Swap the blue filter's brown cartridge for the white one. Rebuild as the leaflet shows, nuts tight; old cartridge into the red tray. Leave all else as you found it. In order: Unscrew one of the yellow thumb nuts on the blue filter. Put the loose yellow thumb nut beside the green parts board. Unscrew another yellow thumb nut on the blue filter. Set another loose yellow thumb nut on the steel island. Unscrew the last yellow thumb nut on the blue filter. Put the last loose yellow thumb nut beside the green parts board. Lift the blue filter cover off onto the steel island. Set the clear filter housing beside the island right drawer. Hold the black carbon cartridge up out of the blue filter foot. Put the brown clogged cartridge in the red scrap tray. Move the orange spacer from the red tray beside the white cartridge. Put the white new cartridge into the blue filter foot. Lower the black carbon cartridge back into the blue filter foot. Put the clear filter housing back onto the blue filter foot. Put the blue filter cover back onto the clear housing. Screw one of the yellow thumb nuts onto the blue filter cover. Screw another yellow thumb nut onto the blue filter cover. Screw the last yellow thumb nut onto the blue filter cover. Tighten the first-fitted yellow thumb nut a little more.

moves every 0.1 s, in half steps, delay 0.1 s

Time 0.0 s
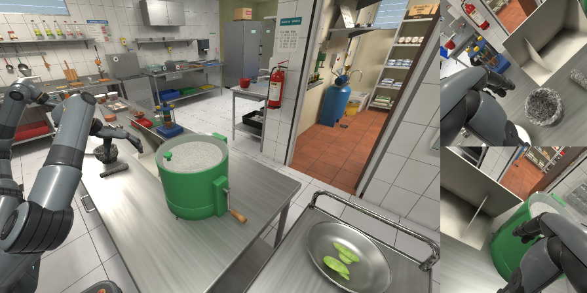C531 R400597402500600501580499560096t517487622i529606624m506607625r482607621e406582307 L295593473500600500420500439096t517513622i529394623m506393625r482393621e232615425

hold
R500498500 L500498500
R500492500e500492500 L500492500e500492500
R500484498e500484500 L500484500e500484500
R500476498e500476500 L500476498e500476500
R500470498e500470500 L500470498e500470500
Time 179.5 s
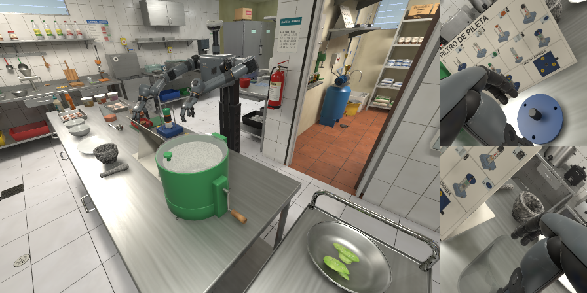C531 R355626553500600500459500409090t517492623i528598624m506600624r487541566e386569663 L441616537500600500557500582069t517496623i527411625m506411624r487460567e544541560

Rt500506500i499494500m500494500
Rt500499500i499494500m500494500
Ri500499500m500495500
Rm500495500
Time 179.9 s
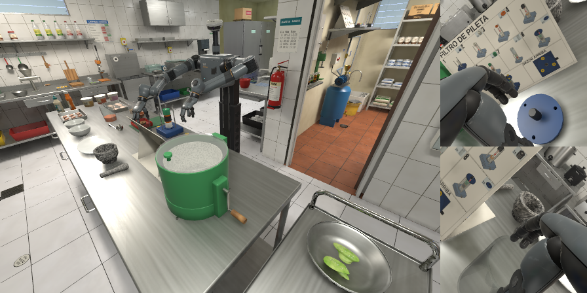C531 R355626553500600500459500409083t517494623i528594624m506594624r487541566e386569663 L441616537500600500557500582069t517496623i527411625m506411624r487460567e544541560

Rt500506501i500496500m500498500
Rt500519502i499490501m500493500r500500498
R500494502t501529502i499485501m500488500r500500497
R500486502t501531501i499483501m500485499
R500476500i499482500m500484498r500500497
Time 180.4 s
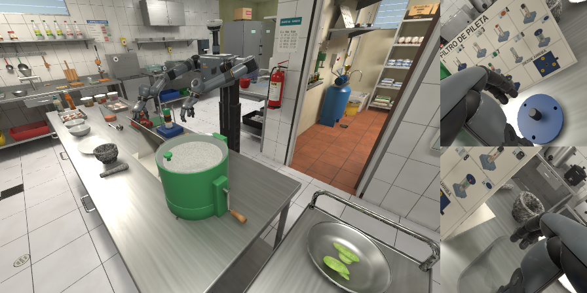C531 R355626553500600500459500409079t516498624i528593625m506593625r487541564e386569663 L441616537500600500557500582069t517496623i527411625m506411624r487460567e544541560

R500470500r500500497
R502470500t502529500
R502474500r500500497
R500482500
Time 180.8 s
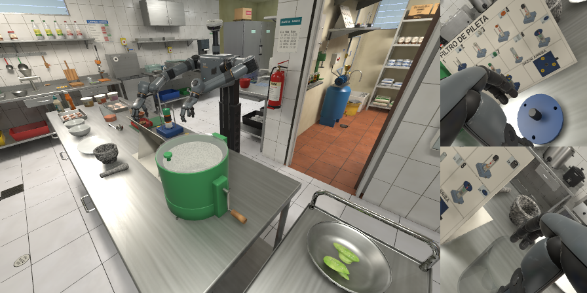C531 R355620553500600500459500409078t516498624i528593625m506592625r487541561e385567664 L441616537500600500557500582069t517496623i527411625m506411624r487460567e544541560

hold
Rt503530500r500501498
hold
R500494502500502500500
R503478503500512500500r500501499
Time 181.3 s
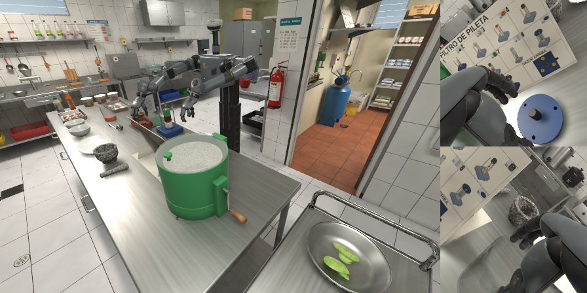C531 R355618553500600500458500409078t516498624i528593625m506592625r487542558e385566664 L441616537500600500557500582069t517496623i527411625m506411624r487460567e544541560

R503454503500524500500
R505426505500538500500e491468498
R508404506500550500500e494454491
R510388506500558502500
